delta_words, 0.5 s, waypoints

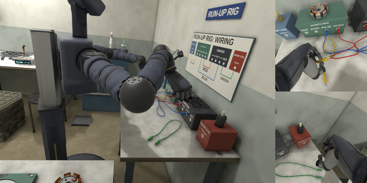R 222 275 614, 20 97 15, 61 0 -80, 11, tips 17 28 106, 17 66 107, 6 43 74, -10 40 66, -21 39 59. L 139 422 1116, -4 92 -39, -86 -23 -45, 1, tips 18 -35 106, 19 -56 108, 6 -45 63, -10 -43 56, -22 -41 51. Base. Camera 494, 4 38 92, 99 -11 0

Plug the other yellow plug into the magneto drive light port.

R right 0 open 1t500500500i500500500m500500500r500500500l500500500 L right 27 down 3 away 48 tipnear 3 ccw 32 tipleft 5 close 1t500495498i501506497m500500500r500500500l501501501 B500500500
